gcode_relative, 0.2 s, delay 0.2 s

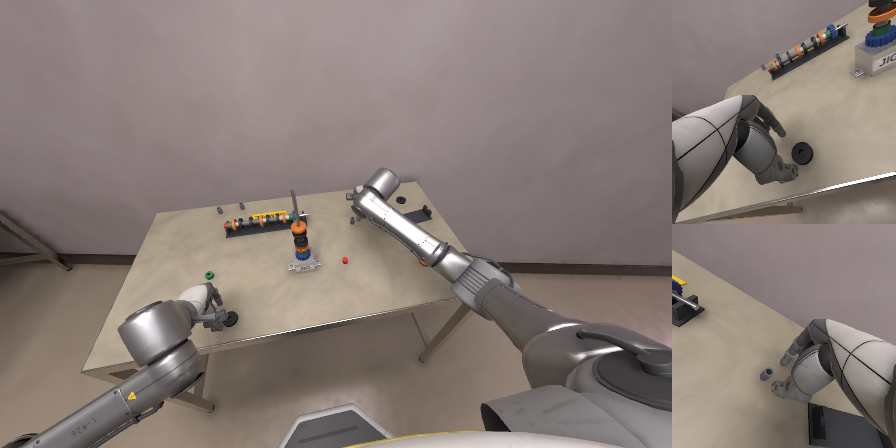R 739 -209 809, 0 9 -100, 100 -6 0, 15, tips 15 28 134, 17 73 135, 6 47 80, -11 44 72. L 443 228 810, 2 -9 -100, -98 -19 0, 31, tips 13 -18 134, 16 -84 135, 7 -47 80, -11 -44 71. Base. Camera 134 -15 1403, 68 -13 -72, -19 -98 0

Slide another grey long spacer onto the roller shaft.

T1 G91 G1 X0.0 Y5.9 Z-12.9 A0.0 B0.0 C0.0 S15.3
T2 G91 G1 X0.0 Y0.0 Z0.0 A0.0 B0.0 C0.0 S31.7
